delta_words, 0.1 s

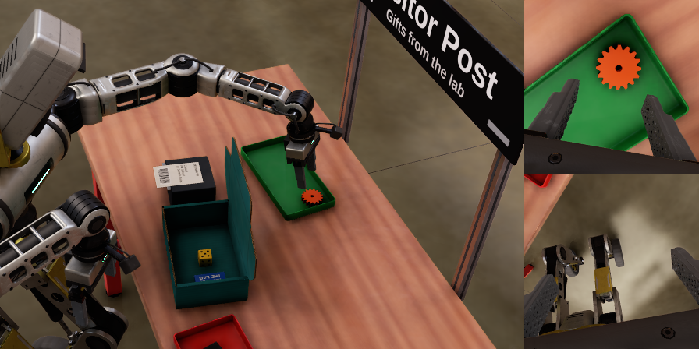R -233 1167 925, 0 100 0, -27 0 -96, 110. L 192 1363 1481, 18 98 -7, -38 1 -92, 62. Base. Camera 2239, 4 68 73, 100 -6 0

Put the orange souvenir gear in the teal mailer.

R right 0 tipaway 0 L right 15 down 5 near 12 tipnear 1 ccw 4 tipright 1 B500500500
